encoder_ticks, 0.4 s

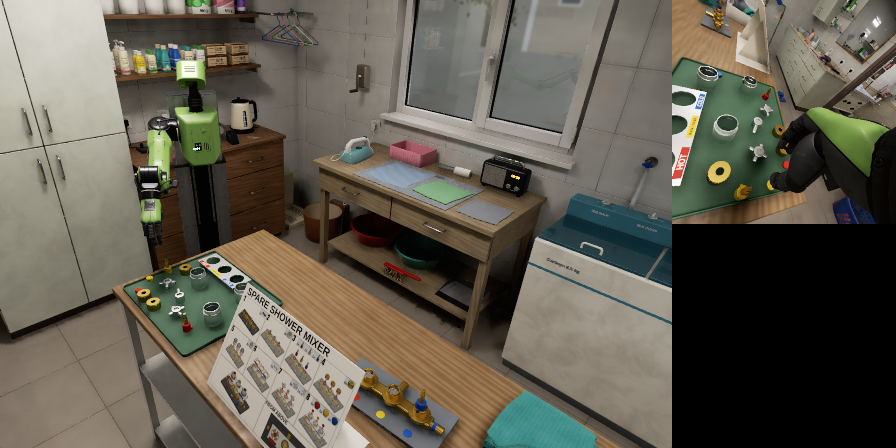R joints 62 7 61 -87 6, 739 -234 989, 0 0 -100, 98 -19 0, 38, tips 15 21 124, 24 73 125, 6 74 125, -10 40 66. Torso joints 637. Base. Camera 2194 -186 1775, -81 35 -47, 38 93 3
2758,2127,2746,1058,2114,38,15,21,124,24,73,125,6,74,125,-10,40,66,637,0,0,2048

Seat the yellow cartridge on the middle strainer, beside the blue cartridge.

2709,2119,2856,997,2118,38,15,21,124,24,73,125,6,73,125,-10,40,65,637,0,0,2048
